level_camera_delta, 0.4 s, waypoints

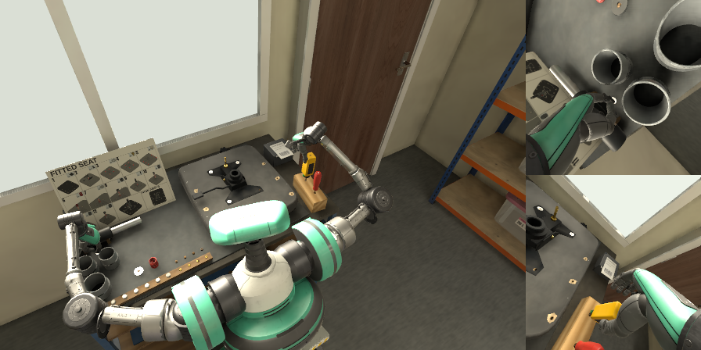R 175 899 1025, 13 99 5, -39 0 92, 62, tips 15 9 124, 21 85 126, 4 86 125, -12 86 122, -28 87 110. L -679 1092 681, -67 74 -4, -65 -62 -44, 0, tips 32 -78 95, 29 -109 122, 5 -40 64, -10 -38 59, -22 -37 55. Base. Camera 1914, 1 71 71, 100 -2 0

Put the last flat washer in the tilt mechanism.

R500500500500500500501t500500500i500500500m500500500r500500500l499502499 L511501505500500500500t500500500i500497498m500500501r500500500l500500500 B500500500
